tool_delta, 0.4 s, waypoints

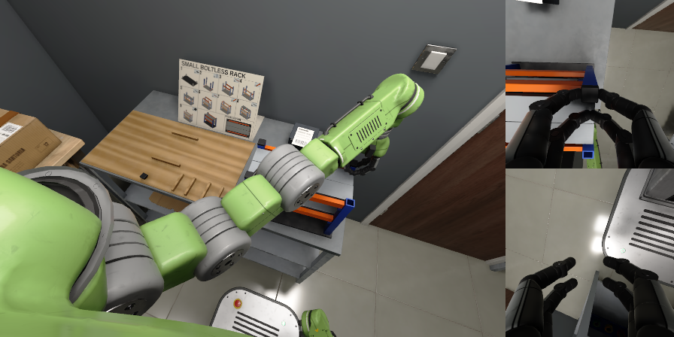R 250 1109 -27, 19 98 -8, -98 19 2, 40, tips 18 -28 147, 18 28 147, -18 28 147, -18 -28 147. L 312 549 391, 0 100 -3, 96 -1 -30, 18, tips 18 17 145, 18 -17 145, -18 -4 145, -18 6 145. Base. Head 20 55. Camera 1625, 0 82 58, 100 0 0

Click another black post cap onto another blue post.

R499500500500500500501t500500500i500500500m500500500r500500500 L500499497501499500486t500474487i500538478m500534474r500465475 B500501500
